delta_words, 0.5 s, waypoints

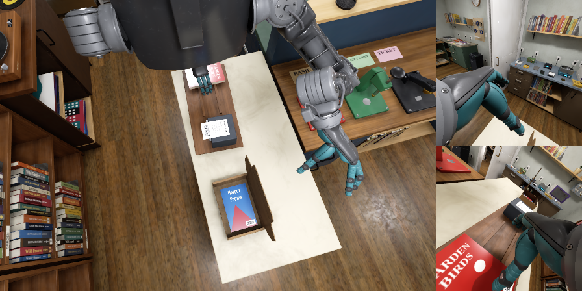R -85 973 672, 5 100 -4, 38 -6 -92, 96, tips 15 -26 115, 21 120 115, 4 120 117, -13 121 113. L 245 595 126, -23 77 -59, -89 8 45, 96, tips 15 12 123, 21 -106 124, 4 -106 125, -13 -107 122. Camera 1065, -2 94 34, 100 2 0

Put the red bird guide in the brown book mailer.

R left 1 down 9 away 72 tipaway 2 cw 9 tipleft 3t500500500m500500499 L right 0
